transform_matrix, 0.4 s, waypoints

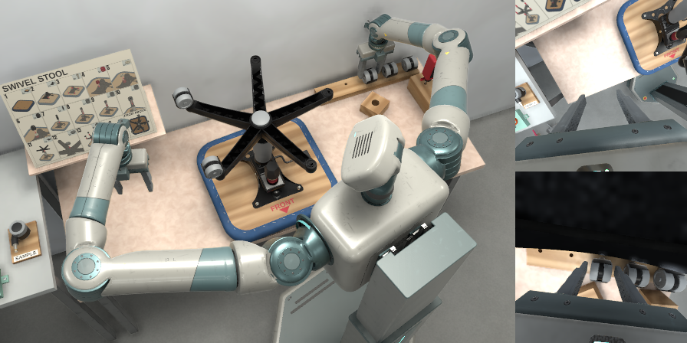R 646 -595 76, 6 -1 -100, -28 -96 -1, 64. L 545 412 408, 0 0 -100, -52 -86 0, 74. Base. Camera -286 512 1784, 42 -26 -87, -58 -82 -4
right matrix: 0.959 -0.278 0.062 0.646 -0.278 -0.961 -0.007 -0.595 0.061 -0.010 -0.998 0.076; gripper: 0.064
left matrix: 0.856 -0.516 0.002 0.545 -0.516 -0.856 0.000 0.412 0.002 -0.001 -1.000 0.408; gripper: 0.074
base: 0.000 0.000 0.000

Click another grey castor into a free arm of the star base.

right matrix: 0.958 -0.278 0.064 0.648 -0.278 -0.961 -0.009 -0.595 0.064 -0.009 -0.998 0.055
